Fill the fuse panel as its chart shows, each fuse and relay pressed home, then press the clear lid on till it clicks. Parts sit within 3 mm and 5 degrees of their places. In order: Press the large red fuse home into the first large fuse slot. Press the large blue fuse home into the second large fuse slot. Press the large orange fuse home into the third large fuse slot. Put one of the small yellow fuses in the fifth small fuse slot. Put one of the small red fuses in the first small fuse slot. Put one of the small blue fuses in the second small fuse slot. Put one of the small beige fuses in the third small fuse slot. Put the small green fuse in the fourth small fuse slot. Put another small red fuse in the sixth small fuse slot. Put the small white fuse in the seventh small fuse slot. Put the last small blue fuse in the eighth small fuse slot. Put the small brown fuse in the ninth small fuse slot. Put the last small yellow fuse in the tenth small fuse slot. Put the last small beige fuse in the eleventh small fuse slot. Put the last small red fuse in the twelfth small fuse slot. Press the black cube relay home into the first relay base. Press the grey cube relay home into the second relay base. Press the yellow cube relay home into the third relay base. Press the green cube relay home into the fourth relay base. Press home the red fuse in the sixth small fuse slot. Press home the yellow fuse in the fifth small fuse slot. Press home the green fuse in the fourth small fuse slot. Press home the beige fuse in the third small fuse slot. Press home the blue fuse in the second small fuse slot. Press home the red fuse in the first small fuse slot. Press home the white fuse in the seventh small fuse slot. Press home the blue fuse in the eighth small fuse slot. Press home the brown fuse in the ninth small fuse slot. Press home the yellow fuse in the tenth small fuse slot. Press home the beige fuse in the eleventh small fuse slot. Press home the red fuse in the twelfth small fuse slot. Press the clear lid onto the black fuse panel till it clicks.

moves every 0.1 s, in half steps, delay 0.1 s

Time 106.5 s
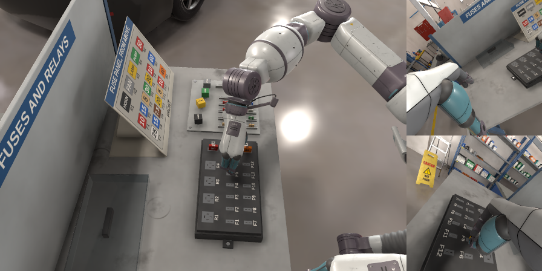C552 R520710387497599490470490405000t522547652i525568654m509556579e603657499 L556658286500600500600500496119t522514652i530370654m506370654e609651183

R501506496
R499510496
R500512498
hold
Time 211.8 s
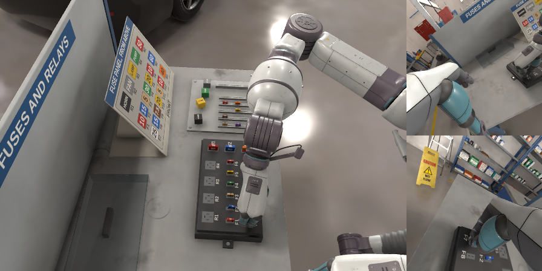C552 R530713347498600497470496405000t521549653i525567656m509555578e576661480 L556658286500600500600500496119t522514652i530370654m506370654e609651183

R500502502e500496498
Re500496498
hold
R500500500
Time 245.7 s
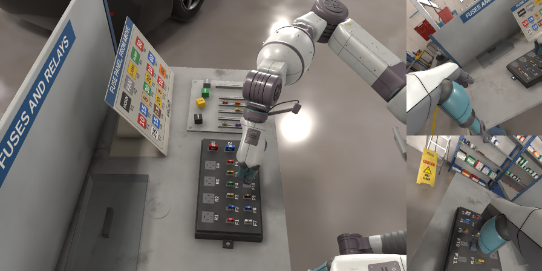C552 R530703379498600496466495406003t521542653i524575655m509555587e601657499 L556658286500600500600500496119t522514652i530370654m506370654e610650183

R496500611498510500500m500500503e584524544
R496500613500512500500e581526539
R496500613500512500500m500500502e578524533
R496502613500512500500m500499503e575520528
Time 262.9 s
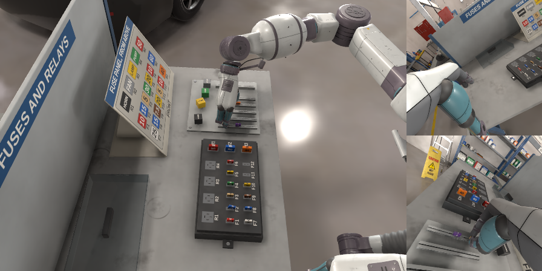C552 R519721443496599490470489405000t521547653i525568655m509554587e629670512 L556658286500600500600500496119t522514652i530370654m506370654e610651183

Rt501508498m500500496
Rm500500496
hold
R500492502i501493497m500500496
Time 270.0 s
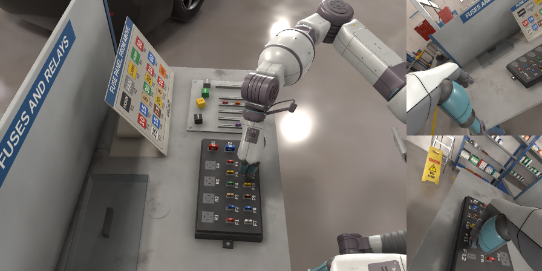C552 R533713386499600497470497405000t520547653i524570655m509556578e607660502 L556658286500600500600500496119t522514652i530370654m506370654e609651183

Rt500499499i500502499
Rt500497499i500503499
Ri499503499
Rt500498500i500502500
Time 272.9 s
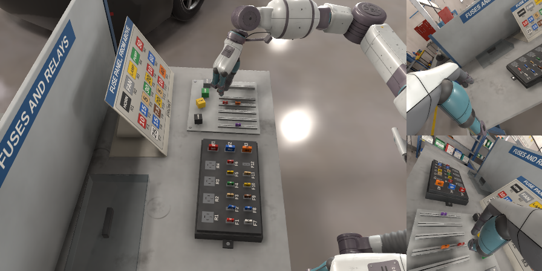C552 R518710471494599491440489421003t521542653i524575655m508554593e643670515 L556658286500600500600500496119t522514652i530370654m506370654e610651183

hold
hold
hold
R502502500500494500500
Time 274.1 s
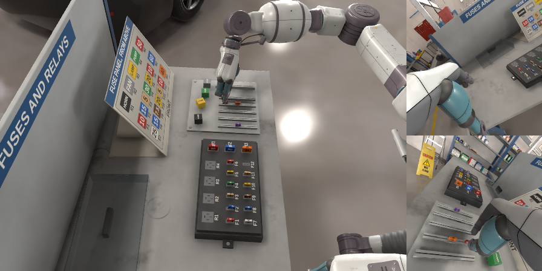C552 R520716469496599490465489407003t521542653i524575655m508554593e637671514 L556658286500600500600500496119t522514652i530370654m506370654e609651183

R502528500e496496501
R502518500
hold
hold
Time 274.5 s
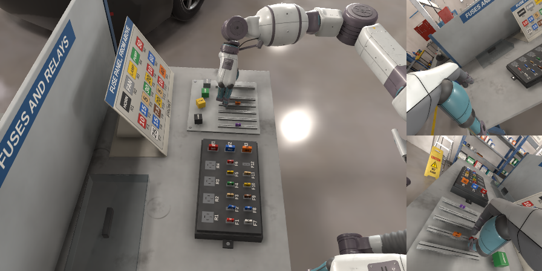C552 R521721469497599490470489405003t521542653i524575655m508554593e636671513 L556658286500600500600500496119t522514652i530370654m506370654e609651183

R500500500
hold
Rt501503500i500497500
R500502500t500504500i500496500
Ri500495500
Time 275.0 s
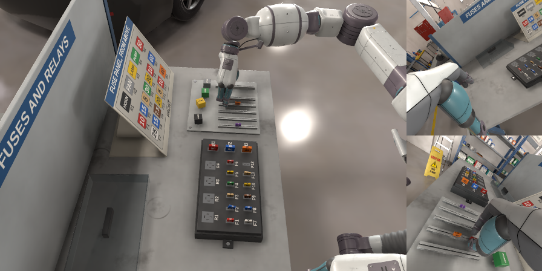C552 R521721469497599490470489405000t521543653i524574655m508554593e636671513 L556658286500600500600500496119t522514652i530370654m506370654e609651183

Rt500504500i500495500
Ri500495500
Rt500504500i501495500
Rt500502499i500497498m500500499
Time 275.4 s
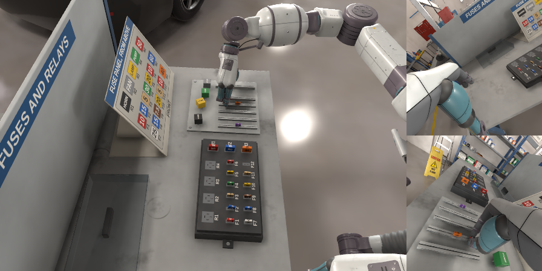C552 R521721469497599490470489405000t521546653i524569656m508554593e636671513 L556658286500600500600500496119t522514652i530370654m506370654e609651183

Rt501505498i501494497m500500497
Rt501509497i501492496m500499496
Rm500500496
Rm501500496
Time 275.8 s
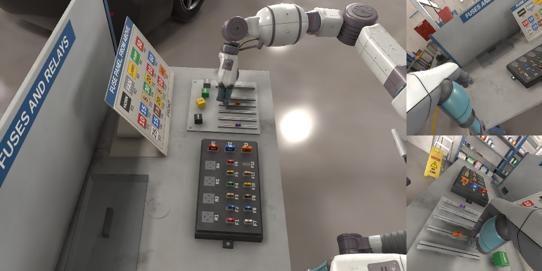C552 R521721469497599490470489405000t521547653i525568654m508554590e636671513 L556658286500600500600500496119t522514652i530370654m506370654e609651183

Rm501500496
Rt501507498m500500496
Rm500500496
hold
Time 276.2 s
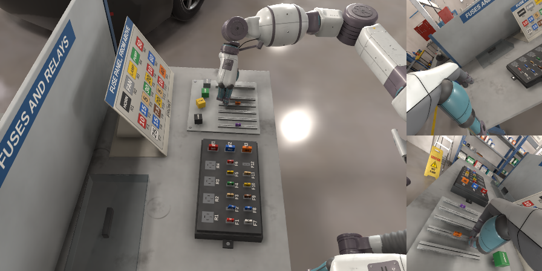C552 R521721469497599490470489405000t521547653i525568654m509554584e636671513 L556658286500600500600500496119t522514652i530370654m506370654e609651183

Rm500500496
R500494500
R498486500
R498470502m500501498
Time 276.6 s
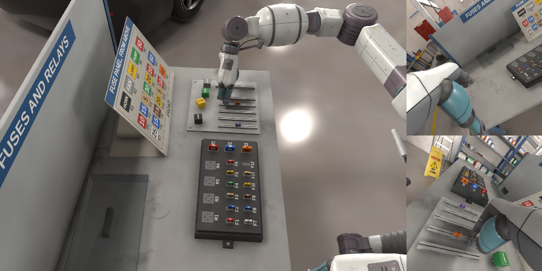C552 R521720470497599490470489405000t521547653i525568654m509554580e636670513 L556658286500600500600500496119t522514652i530370654m506370654e609651183

R500452500
R501430494
R502420481
R507432454
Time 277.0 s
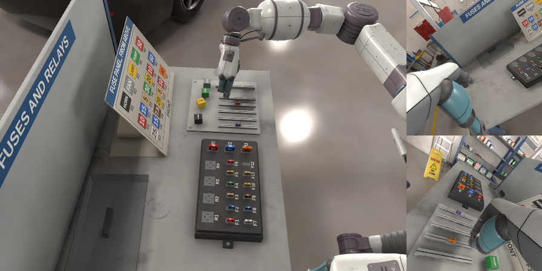C552 R521710469496599490470489405000t521547653i525568654m509555579e636669513 L556658286500600500600500496119t522514652i530370654m506370654e609651183

R512456428
R518480405e495490497
R519494392e493488495
R520498386
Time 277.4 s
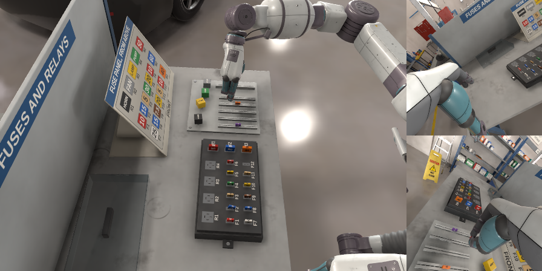C552 R523702454497599491470490405000t521547653i525568654m509555579e635667513 L556658286500600500600500496119t522514652i530370654m506370654e609651183

R520500386
R521500388
R522502385e474490491
R522502385e469486490
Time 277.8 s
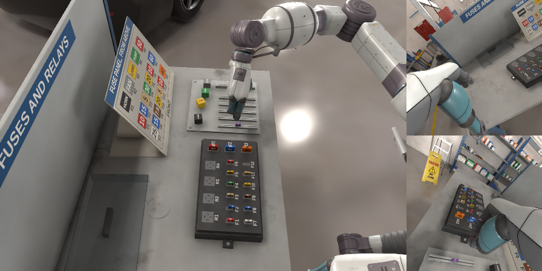C552 R527702431497600491470491405000t521547653i525568654m509555579e631666512 L556658286500600500600500496119t522514652i530370654m506370654e609651183

R521500388e465486489
R520500394e463488487
R518500405t502508498i501493498m500501499e462484485
R515504420e467484486
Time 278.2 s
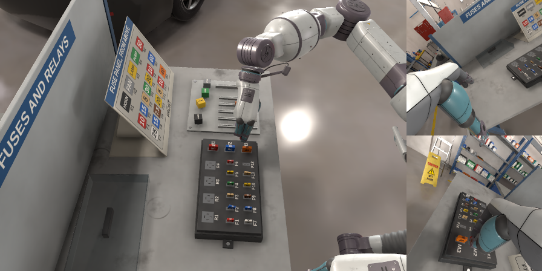C552 R531702407497600491470491405000t521547653i525568654m509555579e622662509 L556658286500600500600500496119t522514652i530370654m506370654e609651183

R512508436
R507524456
R507538472
R504540487
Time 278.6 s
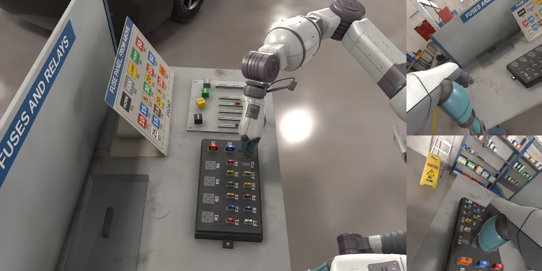C552 R533705397497600491470490405000t521548653i525568655m509556578e618661507 L556658286500600500600500496119t522514652i530370654m506370654e609651183

R501530496
R500516500
hold
hold
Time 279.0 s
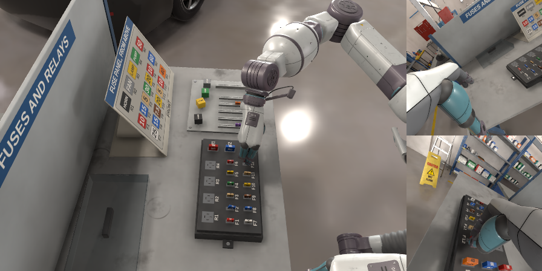C552 R533710396497599490470490405000t521548653i525568655m509556578e617663507 L556658286500600500600500496119t522514652i530370654m506370654e609651183

hold
R500502500
R500506498
R500510498
R500510498
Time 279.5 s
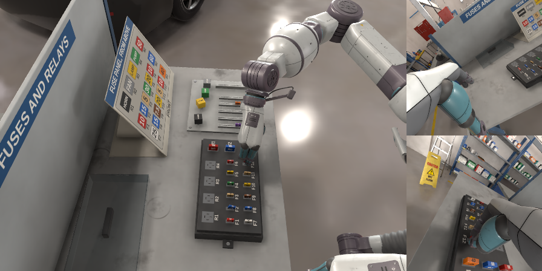C552 R533711396497599490470490405000t521548653i525568655m509556578e617663507 L556658286500600500600500496119t522514652i530370654m506370654e609651183

R500508500
hold
hold
hold
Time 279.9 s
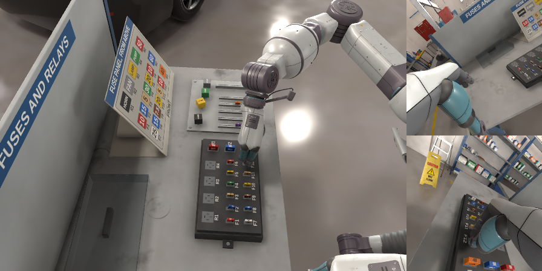C552 R533712396497599490470490405000t521548653i525568655m509556578e617663507 L556658286500600500600500496119t522514652i530370654m506370654e609651183

Rt502512495i502487495m500499501
Rt503516494i503483494
R498504500502500500500
R498504500504500499500t503516494i503483493
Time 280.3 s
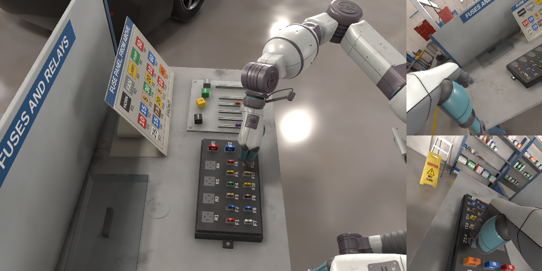C552 R533712396497599490470490405000t521548652i525568655m509555579e617663507 L556658286500600500600500496119t522514652i530370654m506370654e609651183

R498506500506500499500i503483493m500501500
R498508500508500498500
R498508500507500496500
R498508500505500497500
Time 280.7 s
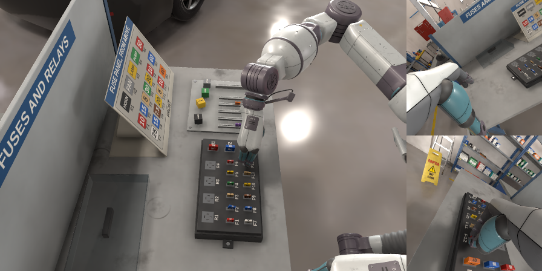C552 R533713396498600494470494405000t521548652i525567655m509556579e616663506 L556658286500600500600500496119t522514652i530370654m506370654e609651183

R498508500504500499500
hold
R500508502
hold
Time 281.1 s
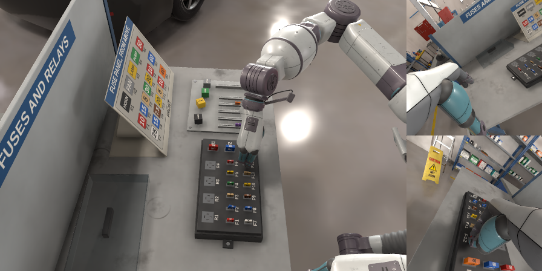C552 R533713395498600496470496405000t521549652i525567655m509556579e614662506 L556658286500600500600500496119t522514652i530370654m506370654e609651183

hold
Rt504524490i504476489
Rt504525489i504474488
R498514502t504526489i504473488
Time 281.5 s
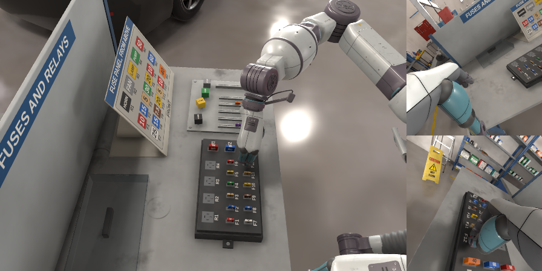C552 R533713395498600496470496405000t522549652i526567655m509556579e614662506 L556658286500600500600500496119t522514652i530370654m506370654e609651183

R498520502
R499520504
hold
hold
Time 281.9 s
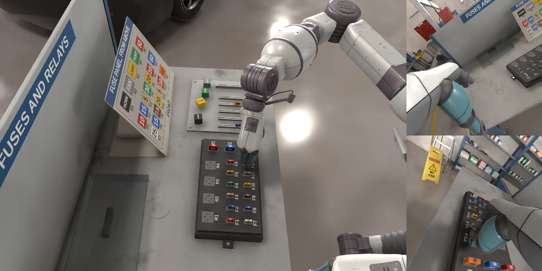C552 R533713396498600496470496405000t522549652i527567655m509556579e614662506 L557658285500600500600500496119t522514652i530370654m506370654e609651183

R498510502e497492496
R500502502
hold
R500502502
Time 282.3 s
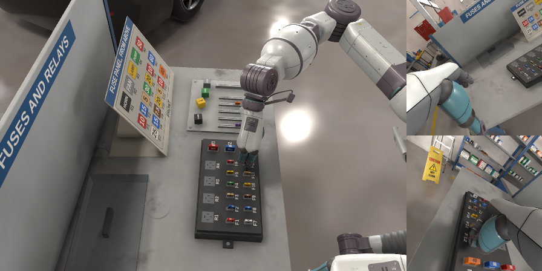C552 R533713396499600496470496405000t522549652i527568655m509556579e614661506 L556658286500600500600500496119t522514652i530370654m506370654e610651183

hold
Rt503525490i503472487
hold
Rt501513495i501485494
Rt500500499i500499500
Rt500499500i500501500
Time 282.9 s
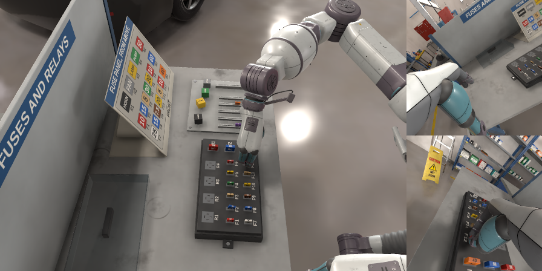C552 R533713396498600496470496405000t521549652i526568655m509556579e614661506 L556658286500600500600500496119t522514652i530370654m506370654e610651183

hold
Rt501500500i500501500
hold
Rt501497500i500503500
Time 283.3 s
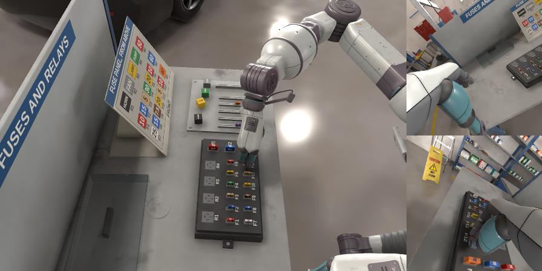C552 R533713396499600496470496405000t521547652i526570655m509556579e614661506 L556658286500600500600500496119t522514652i530370654m506370654e610651183

Rt500496499i500504499
Ri500504499
Rt500499500i500504500
R500494500t500501500
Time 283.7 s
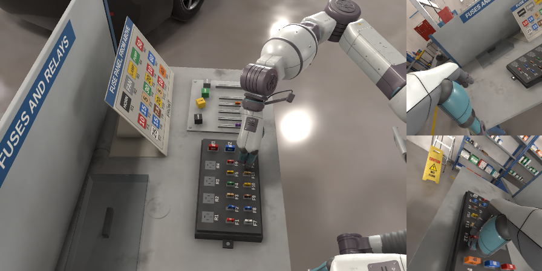C552 R533713396499600497470496405001t522543651i526573654m509556579e614661506 L556658286500600500600500496119t522514652i530370654m506370654e610651183

R500482500
R500472500t500503500i498496499m500498513
R500464500t501510497i500487495m500498509
R500470500t500497501i498500500m500499511
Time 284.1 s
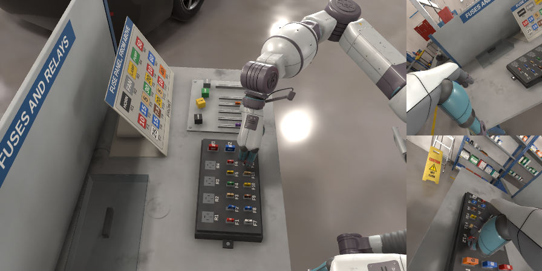C552 R533710396499600497470496405000t522546652i525572654m509554586e614660506 L556658286500600500600500496119t522514652i530370654m506370654e610651183

R498482498t500503499i500496499m500500502
Rt501508498i501493498m500500497
Rt499495502i499505502m500500502
Rt499492503
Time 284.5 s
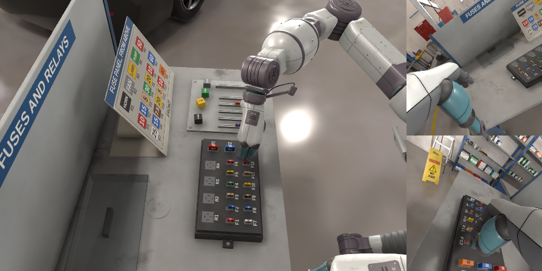C552 R533706396499600497470496405000t522550651i525566652m509554588e614660505 L556658286500600500600500496119t522514652i530370654m506370654e610651183

R500498502t499491502i498509502
R492490510t500492501i499507500
R484482522500502500500t500491500i499509500
R474484532t501489500i499510500
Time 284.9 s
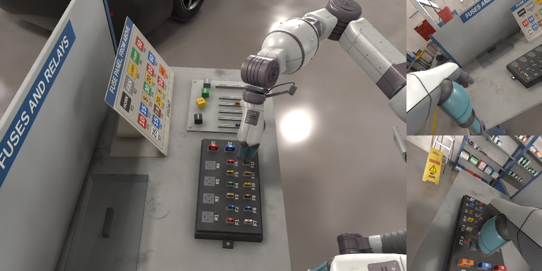C552 R532706396499600497470496405004t521540653i524576655m509554593e614660505 L556658286500600500600500496119t522514652i530370654m506370654e610651183

R465490540500504500500t501490500i499509500
R455496550500504500500i499506500e502496500
R447498562500506500500t500497500
R437500574500508500500
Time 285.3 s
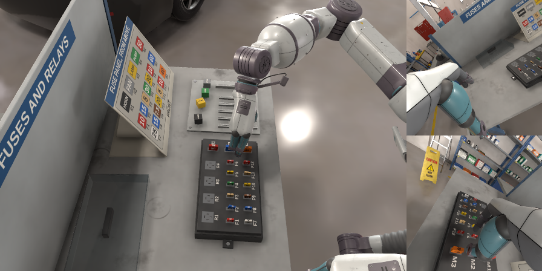C552 R526703404499600496468496405021t522529653i522587655m509554593e615660506 L556658286500600500600500496119t522514652i530370654m506370654e609651183

R431500583500508500500
R426502588502508500500e489504496
R426502588502508500500e484498493
R425500586502508502500e482496491
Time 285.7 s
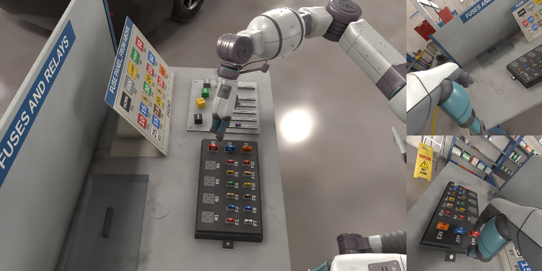C552 R513703420499600496463496407023t522528653i522588655m509554593e614661506 L556658286500600500600500496119t522514652i530370654m506370654e609651183

R427500586502508502500e478502490
R430500579500508502500e475502489
R437500572500508500500e473500487
R451504559e477500488
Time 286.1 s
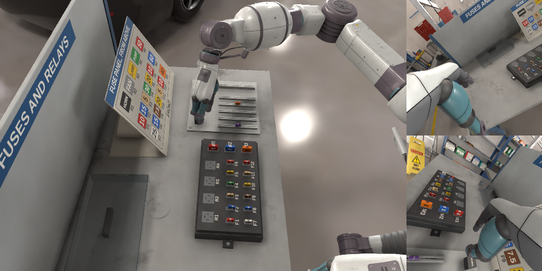C552 R498703437499600495458495409023t522528653i522588655m509554593e610661504 L556658286500600500600500496119t522514652i530370654m506370654e610651183

R460508545502504502500e480500490
R472516532e489502494
R482518522502504502500
R492516512
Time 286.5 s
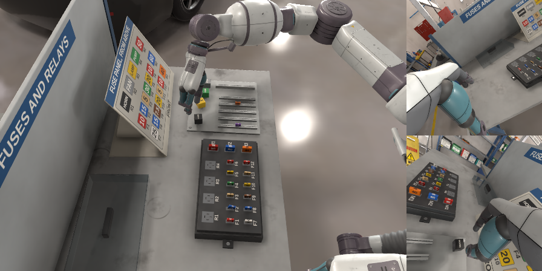C552 R490705447498600495456495410023t522528653i522588655m509554593e606661502 L556658286500600500600500496119t522514652i530370654m506370654e609651183

hold
hold
hold
hold
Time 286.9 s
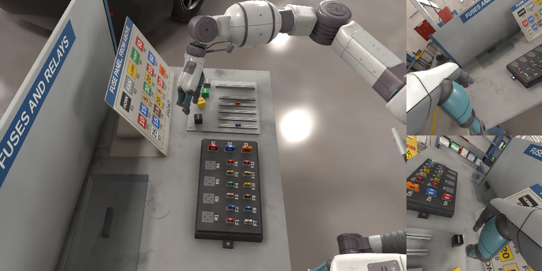C552 R489707449498600496455496411023t522528653i522588655m509554593e606662502 L556658286500600500600500496119t522514652i530370654m506370654e609651183

R507506496500486500500
R515514495500470500500
R525524493500454500500
R529528492500446498500e473508485
